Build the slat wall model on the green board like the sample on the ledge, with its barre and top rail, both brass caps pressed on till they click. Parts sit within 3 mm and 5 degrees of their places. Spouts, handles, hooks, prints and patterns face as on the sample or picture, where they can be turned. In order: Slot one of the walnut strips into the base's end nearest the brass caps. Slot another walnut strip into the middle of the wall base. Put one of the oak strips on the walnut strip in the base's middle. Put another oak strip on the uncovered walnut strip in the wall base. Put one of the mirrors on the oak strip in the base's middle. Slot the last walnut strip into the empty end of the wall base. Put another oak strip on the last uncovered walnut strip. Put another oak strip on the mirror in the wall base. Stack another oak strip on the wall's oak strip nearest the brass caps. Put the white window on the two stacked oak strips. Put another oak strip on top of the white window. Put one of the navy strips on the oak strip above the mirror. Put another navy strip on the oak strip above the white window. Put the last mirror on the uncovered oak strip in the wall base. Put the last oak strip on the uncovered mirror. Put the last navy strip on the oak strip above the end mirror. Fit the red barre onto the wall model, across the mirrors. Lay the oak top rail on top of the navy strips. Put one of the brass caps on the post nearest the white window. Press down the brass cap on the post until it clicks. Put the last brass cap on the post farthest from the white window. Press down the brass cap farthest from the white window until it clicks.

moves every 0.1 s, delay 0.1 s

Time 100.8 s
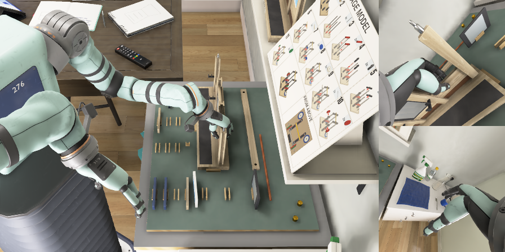C549 R465661348500600500585500447081t513490603i518589604m503590605e392607307 L523750457504600503400504501009t512471604i518449605m503449605e435723491

L496480499
L484483495
L472489490500499500500
L465498482499498501500t501501501
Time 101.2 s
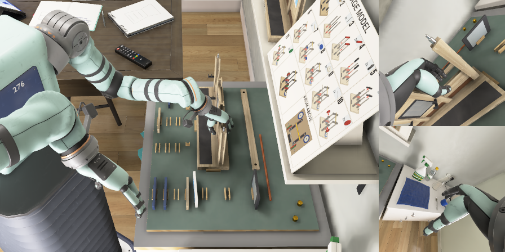C549 R465661348500600500585500447081t513490603i518589604m503590605e392607307 L519744456504600503400504501020t512477604i518444605m503444605e431724490

L464505473499498502500
L472509462499498502500
L483511453499498501500e500506477
L490512449499498501500e512503481
